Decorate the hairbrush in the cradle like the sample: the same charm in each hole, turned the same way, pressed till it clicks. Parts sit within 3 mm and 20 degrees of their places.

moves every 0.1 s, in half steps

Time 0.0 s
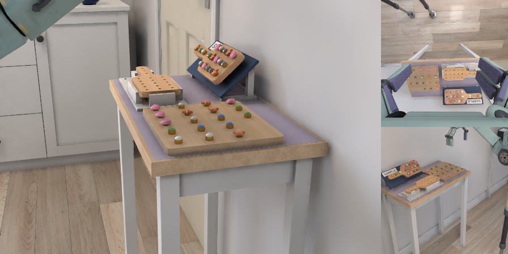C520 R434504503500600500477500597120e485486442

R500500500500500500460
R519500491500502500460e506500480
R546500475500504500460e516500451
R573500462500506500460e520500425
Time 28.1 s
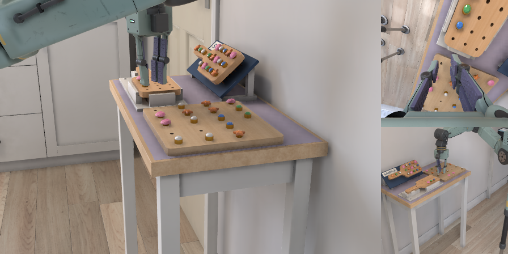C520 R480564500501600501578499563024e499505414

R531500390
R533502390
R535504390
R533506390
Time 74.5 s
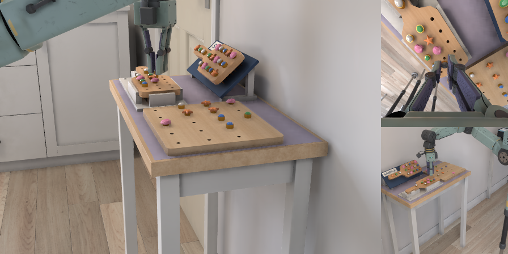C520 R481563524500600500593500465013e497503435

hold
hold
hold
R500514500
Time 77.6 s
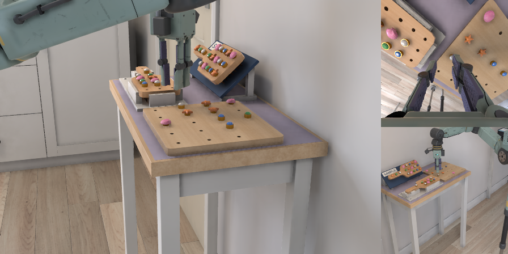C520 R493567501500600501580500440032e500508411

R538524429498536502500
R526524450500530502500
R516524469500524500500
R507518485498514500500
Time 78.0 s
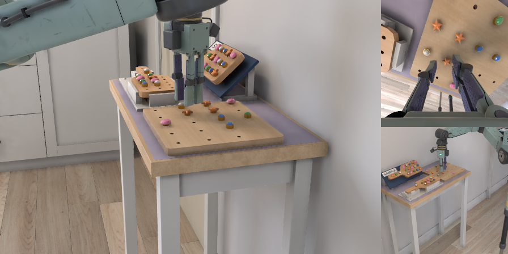C520 R499572490500600501565501424032e499509399

R502508496498506500500
hold
hold
R500512500
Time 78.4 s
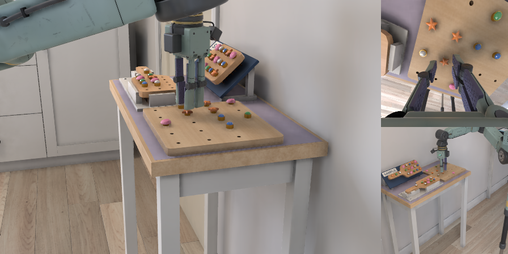C520 R499573489500600500563500422032e499509399

R498522500
R498524500
R500518500
hold
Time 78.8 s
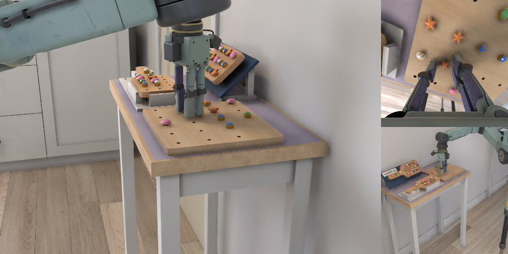C520 R499577489500600500563500422032e499511399

hold
hold
R500500500500500500468
hold
hold
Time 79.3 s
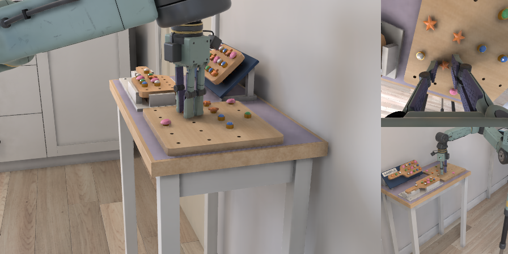C520 R499577489500600500563500422028e499511399

hold
hold
hold
hold
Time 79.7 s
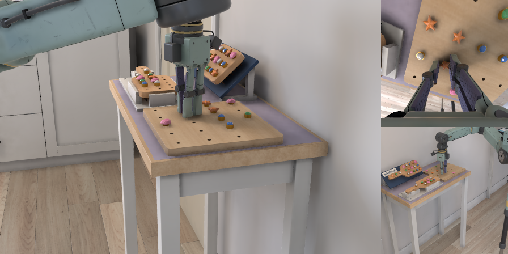C520 R499577489500600500563500422020e499511399

hold
hold
hold
R500478500
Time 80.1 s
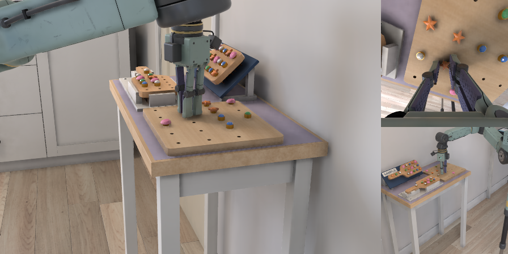C520 R499577489500600500563500422020e499511399

R498456502
R491438509500490500500
R480436521500480500500
R461450543500470500500
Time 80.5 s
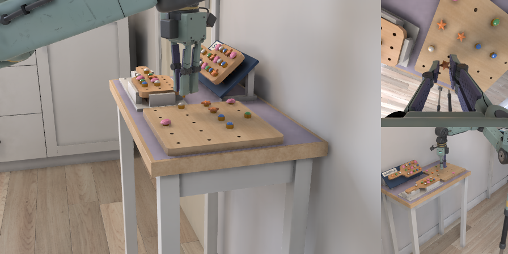C520 R496565492500600500570500428020e498506401

R443470564500466500500
R432486579500464500500
R432496579500464500500
R438502569500464500500
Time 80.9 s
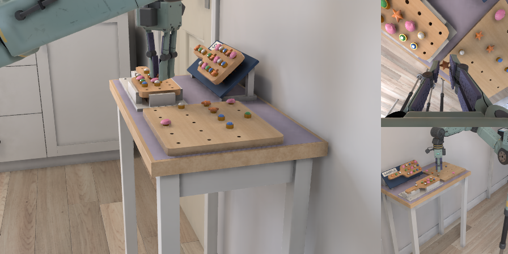C520 R482562508500600499586500449020e499504417

R450502556502466500500
R463500539502472500500
R478500524502480500500
R489500513
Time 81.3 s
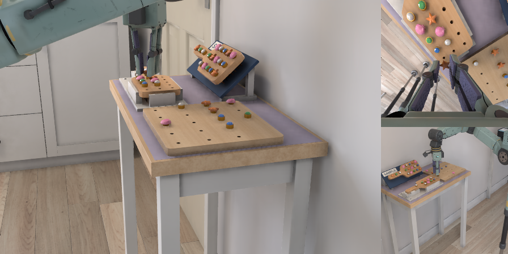C520 R476562515500600500594500466020e499505427

R498500502500496500500
hold
hold
R500518500
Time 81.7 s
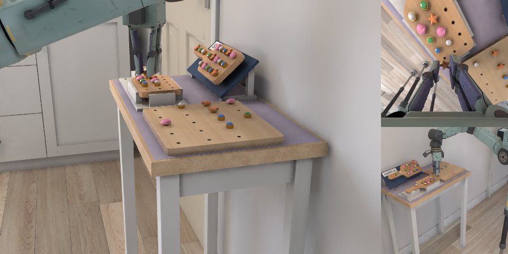C520 R476562515500600500594500467020e499505428

R498536500
R498536500
R500524500
R500516500
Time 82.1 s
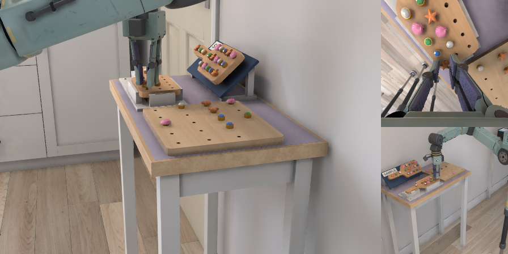C520 R475569515500600500594500467020e499508428

R500516500
R500520500
R500522500e504516502
R500522500e504516500
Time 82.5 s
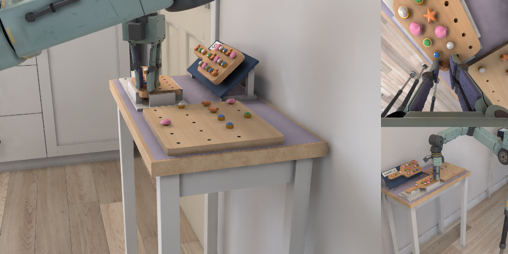C520 R475571515501600501594499466020e500509428

hold
R500510498
R500504498
R500502498
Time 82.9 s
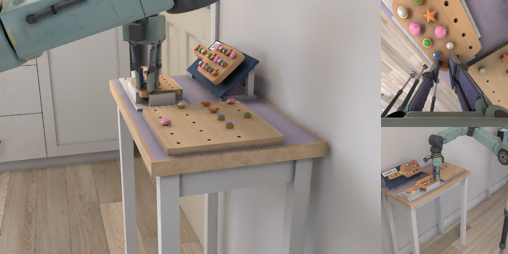C520 R475571515501600501594500466020e500510428

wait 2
R500502500498500502510
R500502500498500502506
hold
R500500500500500500500
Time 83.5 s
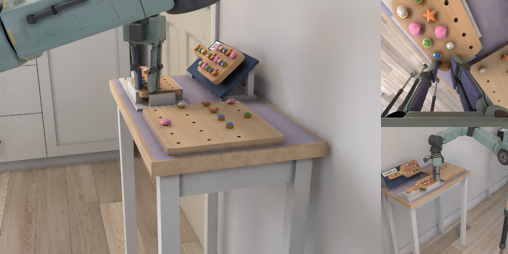C520 R475571515500600500594500466026e500510428

R500488500
R500466500
R513458487
R535474463500502500500
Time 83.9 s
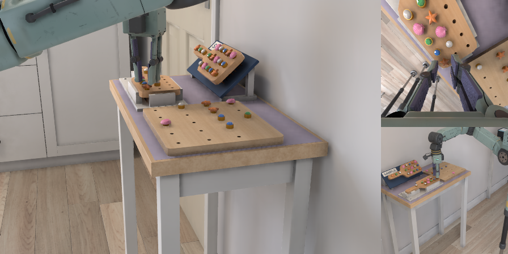C520 R476566514500600500594500466026e499507427

R557492440500506500500
R570500427500506500500
R576500422500506500500
R578500420500506500500
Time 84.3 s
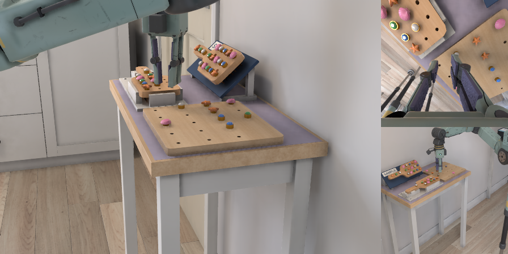C520 R488565502500600500593500463026e500508410

R578502420500506500500
R578506420498506500500
R576512422498508500500
R576516420498508500500
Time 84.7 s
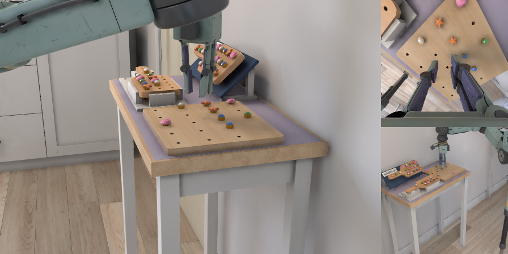C520 R506566484500600500591500458026e498511394

R570520427500506500500
R559524438500506498500e490524453
R541526457500506498500
R524524476
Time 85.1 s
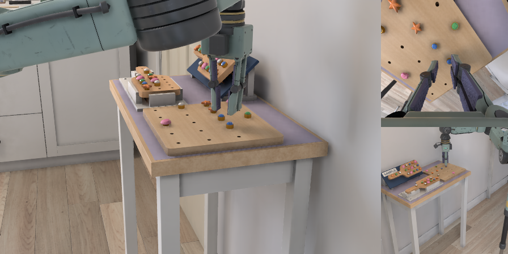C520 R518571471500600501589500454026e496515383

R511518489498502500500
hold
hold
hold
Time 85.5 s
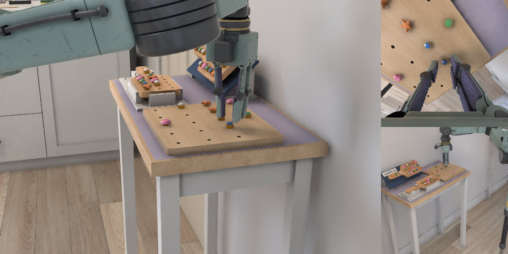C520 R520573469500600500588500453026e496516382

R500512500
R500522500
R500524500
R500516500
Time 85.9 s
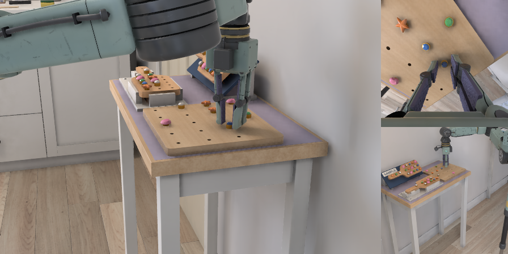C520 R520577469500600500588500453026e496518382

R498510500
hold
R500500500
R502498500500500500474
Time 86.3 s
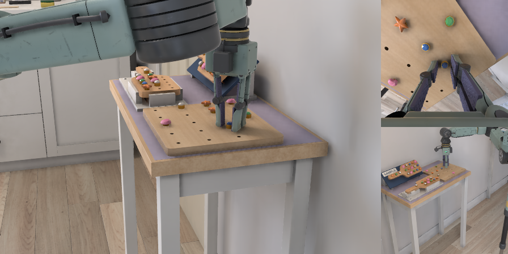C520 R520577469500600500588500453026e496518382

R500500500
hold
hold
hold
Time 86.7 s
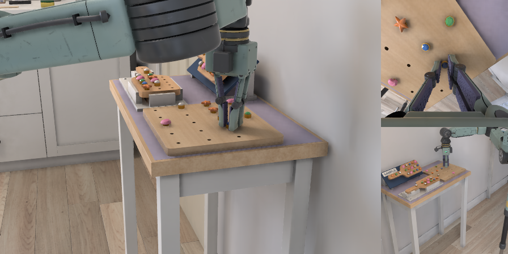C520 R520577469500600500588500453013e496518382

hold
hold
hold
hold
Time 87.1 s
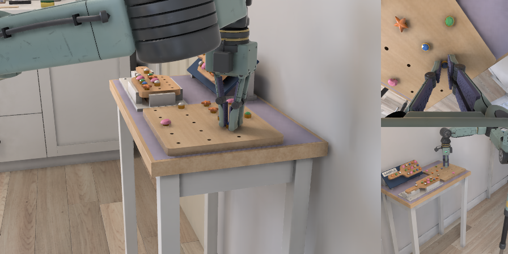C520 R520577469500600500588500453013e496518382

hold
R500478500
R500456502
R491438513
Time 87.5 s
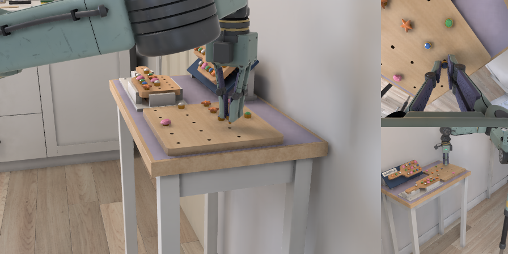C520 R519572469500600500588500453013e496516382

R478438528500502500500
R460454553
R444476574
R433494585
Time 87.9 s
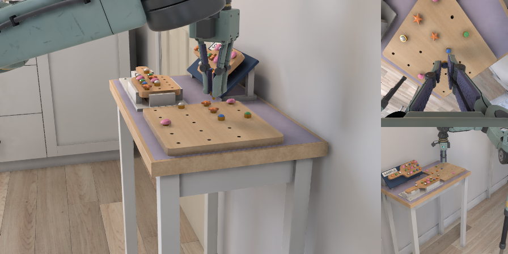C520 R510564481500600500588499452013e497510390

R431498589
R431500589502502500500
R433500589
R433500589
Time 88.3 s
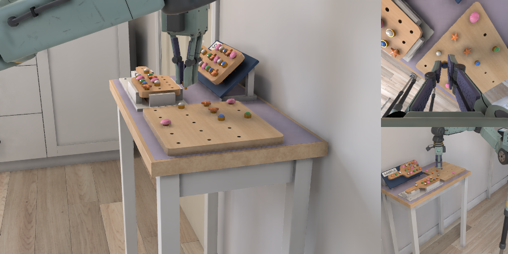C520 R496563500500600500587500452013e500507407

R433500587500502502500
R442500574
R453500561
R467500544
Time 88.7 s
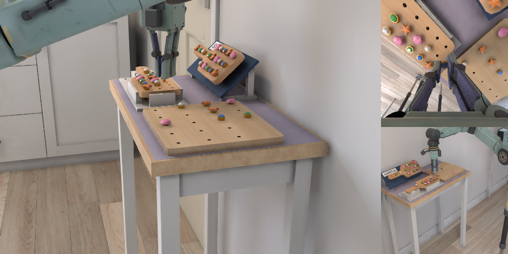C520 R486563513500600499587500451013e499506424

R478500528
R489500513
hold
hold
hold
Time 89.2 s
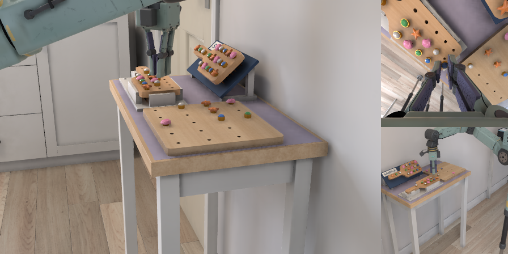C520 R483564517500600500587500451013e499506428

R500514500
R500526500e506518500
R500528500
R500522500
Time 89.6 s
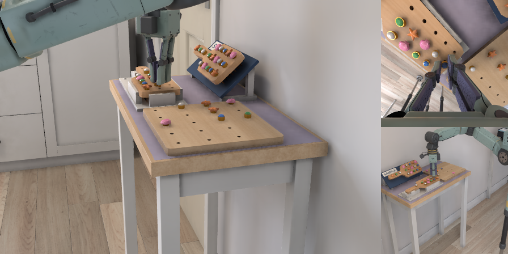C520 R483568517500600500587500451013e499508428

R500516500
R500516500
R502520500
R500520500
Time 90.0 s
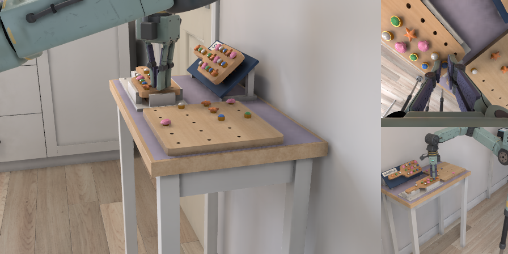C520 R483571517500600500587500451013e500510428

R500518500
R500516500500502500500
R500510498
R502504498
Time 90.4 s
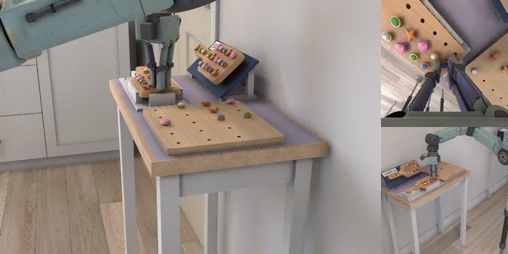C520 R483571517500600500587500450012e500509428

hold
hold
R500504500500500500510
R500504500500500500505
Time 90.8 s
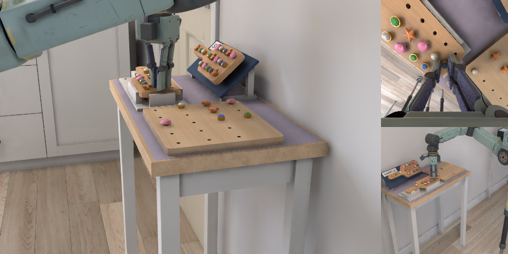C520 R483571517500600500587500450016e500510428

hold
hold
R500488500
R500464500
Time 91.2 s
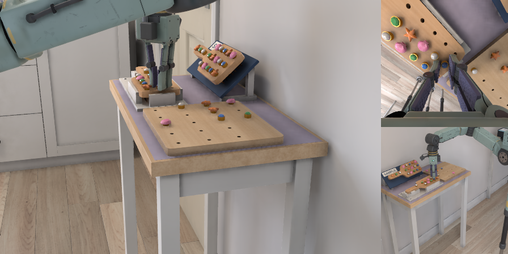C520 R483570517500600500587500450018e500509428

R513458487500504500505
R533474464500508500500
R552492444498514500500
R566500431498518500500
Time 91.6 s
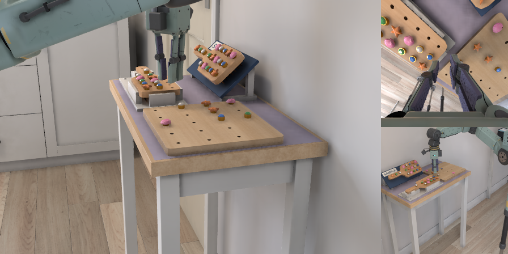C520 R490565509500600500583500444023e500507421

R572504425500520500500
R572508423500520500500
R572512423500520500500
R570516425500520500500
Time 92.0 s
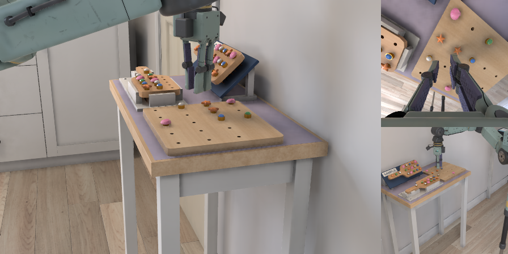C520 R504566495500600500575500434023e499508404

R566520431500520500500
R555524442498520500500
R537524459498516500500
R522522478500512500500
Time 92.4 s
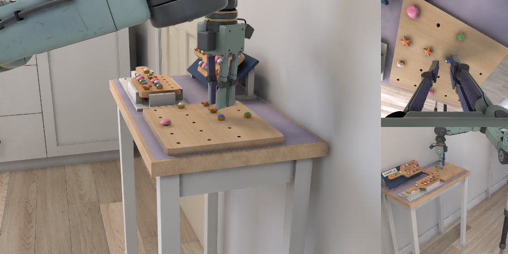C520 R516571482500600500565500424023e498510394

R511518489500508498500
hold
hold
hold
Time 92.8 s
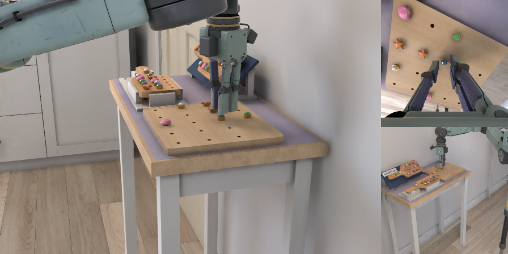C520 R516573481500600500563500422023e498511393

R498510500
R498522500
R498524500
R500518500
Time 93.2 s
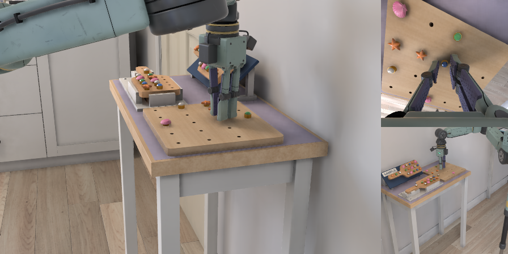C520 R516576481500600500563500422023e498512392

hold
hold
R500500500
R500500500500500500477
hold
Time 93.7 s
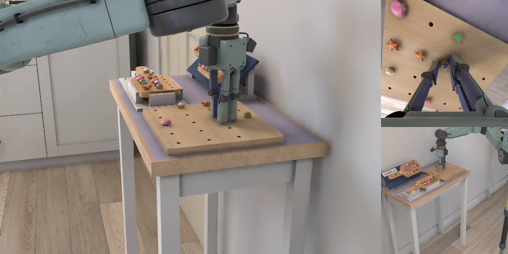C520 R516577481501600500563500422022e498513392

hold
hold
hold
hold
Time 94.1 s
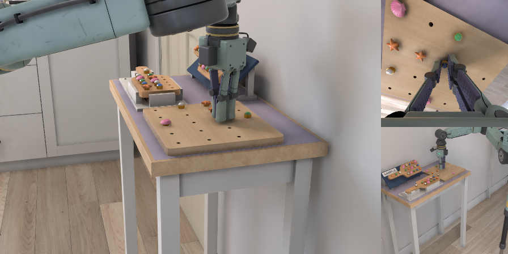C520 R516577481500600500563500422013e498513392

hold
hold
hold
hold
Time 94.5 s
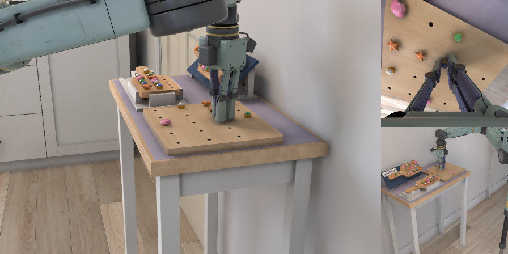C520 R516577481500600500563500422013e498513392

R500478500e500498500
R498456502
R493442513
R484440529
